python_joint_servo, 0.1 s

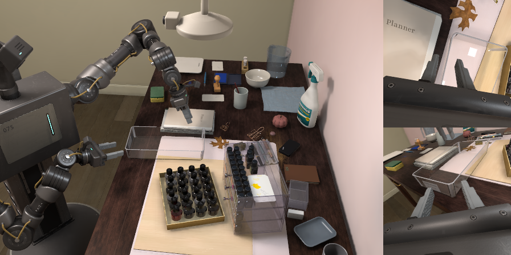R joints 30 -8 -65 124 -37 -53 -129, 272 256 75, 16 96 -23, 99 -16 2, 56. L joints 28 111 -22 127 -72 2 -13, 354 581 104, 33 15 -93, 69 -71 14, 34. Torso joints 567. Camera 1289 -299 1049, -57 55 -61, 69 72 -1
right.servo_j([0.525, -0.136, -1.141, 2.157, -0.645, -0.928, -2.251])
right.gripper.move(0.056)
left.servo_j([0.484, 1.936, -0.378, 2.220, -1.254, 0.029, -0.225])
left.gripper.move(0.034)
torso.move(0.567)

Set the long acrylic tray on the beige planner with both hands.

right.servo_j([0.496, -0.134, -1.147, 2.127, -0.601, -0.907, -2.322])
left.servo_j([0.429, 1.940, -0.392, 2.197, -1.193, 0.005, -0.248])
